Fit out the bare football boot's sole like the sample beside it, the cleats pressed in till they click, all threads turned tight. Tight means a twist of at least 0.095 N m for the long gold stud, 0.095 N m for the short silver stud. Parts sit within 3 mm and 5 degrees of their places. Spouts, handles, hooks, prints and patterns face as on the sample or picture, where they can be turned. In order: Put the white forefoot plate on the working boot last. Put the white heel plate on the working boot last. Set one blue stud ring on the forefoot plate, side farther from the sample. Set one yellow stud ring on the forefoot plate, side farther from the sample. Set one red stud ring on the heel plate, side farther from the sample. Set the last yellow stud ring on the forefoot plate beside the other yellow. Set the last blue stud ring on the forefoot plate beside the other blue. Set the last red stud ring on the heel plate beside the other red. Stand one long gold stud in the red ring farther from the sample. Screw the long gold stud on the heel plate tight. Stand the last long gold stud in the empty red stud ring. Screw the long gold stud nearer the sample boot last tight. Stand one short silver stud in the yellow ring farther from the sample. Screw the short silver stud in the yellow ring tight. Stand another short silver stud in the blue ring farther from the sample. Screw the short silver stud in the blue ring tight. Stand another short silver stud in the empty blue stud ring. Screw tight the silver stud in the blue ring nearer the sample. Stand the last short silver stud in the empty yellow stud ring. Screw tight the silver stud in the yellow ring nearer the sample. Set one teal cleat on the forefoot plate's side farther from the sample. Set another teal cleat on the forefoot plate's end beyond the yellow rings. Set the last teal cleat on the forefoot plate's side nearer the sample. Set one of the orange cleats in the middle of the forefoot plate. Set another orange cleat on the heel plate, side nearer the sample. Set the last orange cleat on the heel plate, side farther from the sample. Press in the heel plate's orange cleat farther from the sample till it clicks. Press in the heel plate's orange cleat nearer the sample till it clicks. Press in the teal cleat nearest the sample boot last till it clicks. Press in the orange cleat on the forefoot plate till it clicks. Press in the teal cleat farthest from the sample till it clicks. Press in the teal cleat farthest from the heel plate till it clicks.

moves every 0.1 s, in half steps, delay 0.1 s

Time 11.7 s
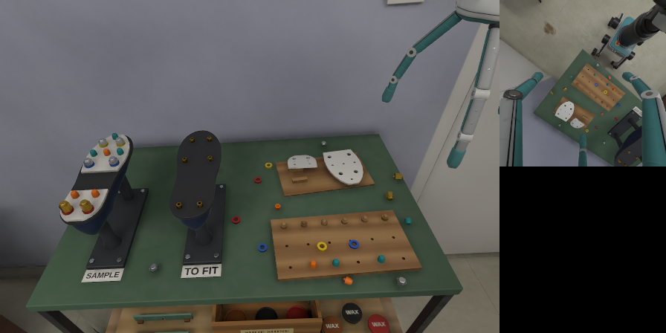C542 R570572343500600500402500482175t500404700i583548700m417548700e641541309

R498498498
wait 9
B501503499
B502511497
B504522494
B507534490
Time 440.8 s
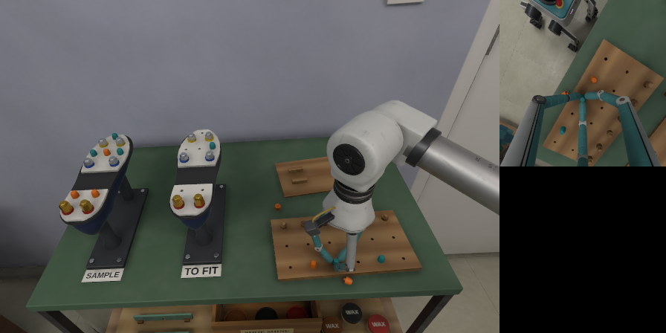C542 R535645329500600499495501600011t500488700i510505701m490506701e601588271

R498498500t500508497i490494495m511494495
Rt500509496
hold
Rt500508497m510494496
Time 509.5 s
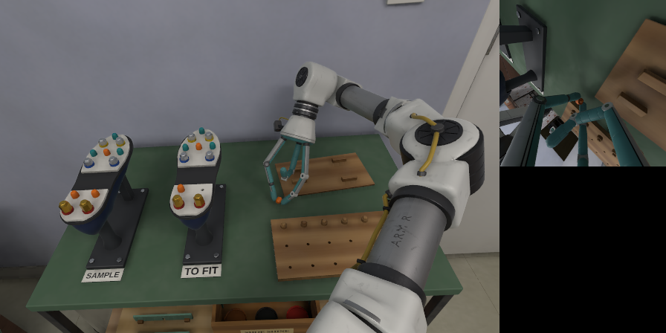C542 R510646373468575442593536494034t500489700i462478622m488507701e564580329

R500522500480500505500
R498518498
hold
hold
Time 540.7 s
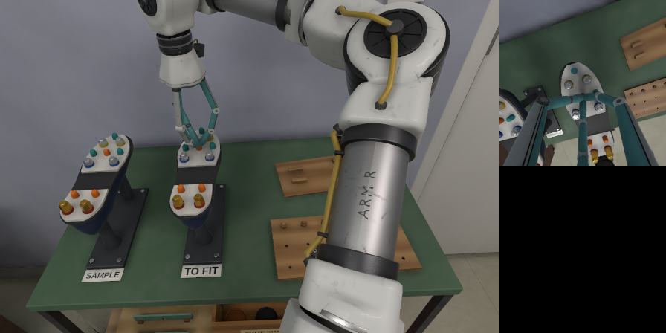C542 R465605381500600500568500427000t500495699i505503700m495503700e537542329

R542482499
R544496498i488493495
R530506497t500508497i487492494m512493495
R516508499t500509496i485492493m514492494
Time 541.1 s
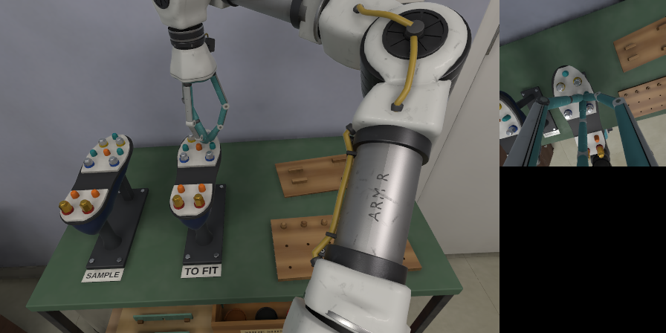C542 R471603381500600500568500427000t500495699i504502700m495503700e541542327

Rt500510496i484491493m515491494
Rt500511496m515491493
Rt500507498i488493495m511494496
Rt500503499i492496497m506496498
R498502498i493497497m506497498
R498506498
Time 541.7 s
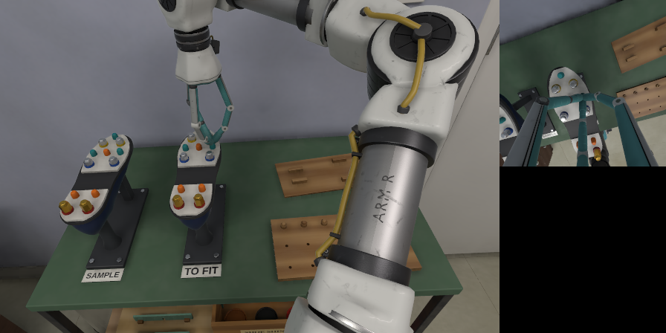C542 R473604381500600500568500427000t500494699i505502700m495503700e543543326

R498510498
R498512498
R498516498
R498520500
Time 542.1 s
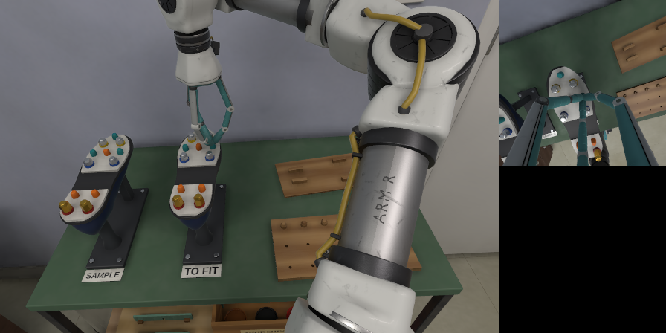C542 R473605381500600500568500427000t500494699i505503700m495503700e543543326

R498524500t500505498i490495497m509495497
R498528500t500507498i488494496m511494496
R498530502
R498536502
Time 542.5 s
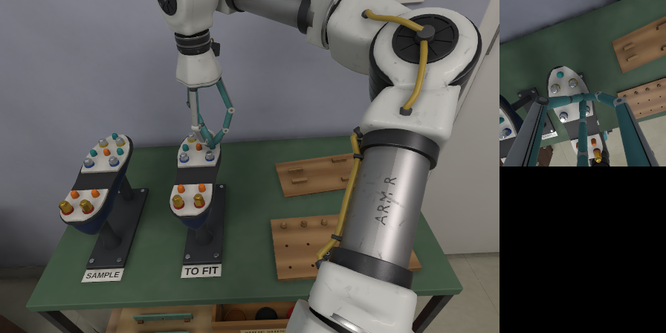C542 R473605380500600501568501427000t500495699i506503700m495503700e543543327

R498538502
R498500502500500500500
hold
hold
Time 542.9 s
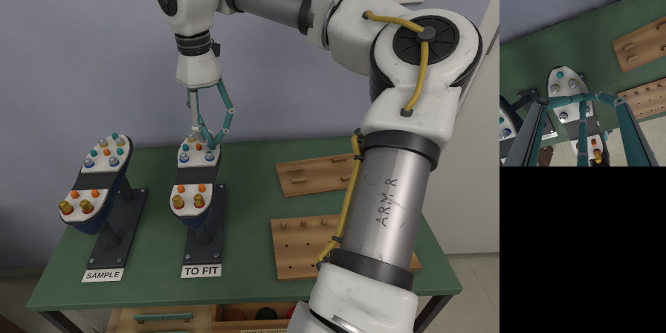C542 R473605380500600501568501427000t500495699i505503700m495503700e543544327

R498502498500500500500
R498502498i488492495
hold
R498502500
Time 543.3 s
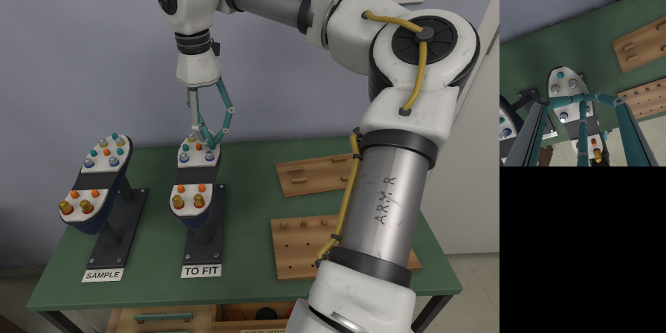C542 R473605381500600500568501427000t500495699i505503700m495504700e543544327

R492484510
R485464523
R468460553
R455470576t500507497i488493495m511493495
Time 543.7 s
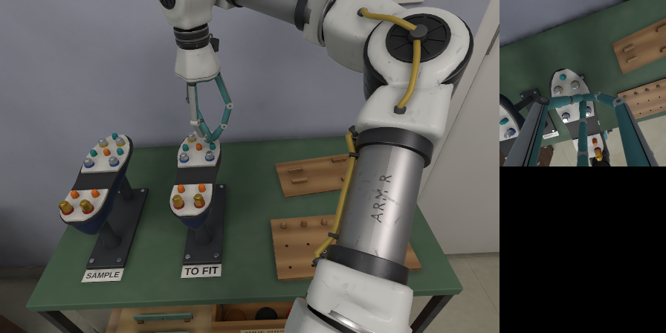C542 R472602383500600500568500427000t500495699i505503700m495503700e542543327

R453498578500500498500t500508496i486492494m512493494
R464524563t500509496i485491493m514492493
R479528535t500510496i484491493m515491493
R490518514
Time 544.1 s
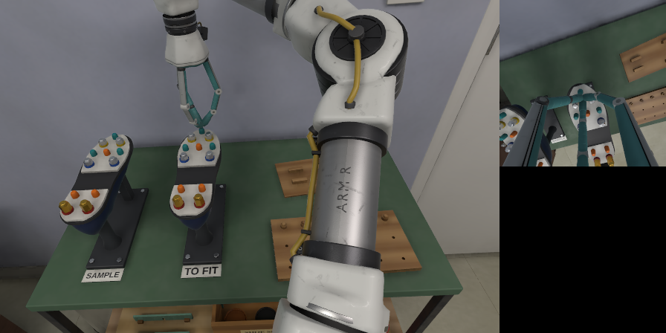C542 R465602395500600500568499427000t500495699i504502700m496502700e530544333

Rt500509497i486492494m513493494
Rt500503499i492496497m506496497
R498500498500500500500i493497497m506497497
Rt500503499m506497498
hold
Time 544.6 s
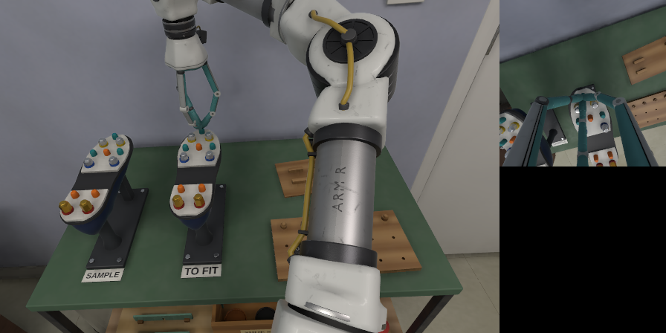C542 R465604396500600500568500427000t500494699i505502700m495503700e528546334

R500498500
R500500500
R500504500
R498510498
R498512498
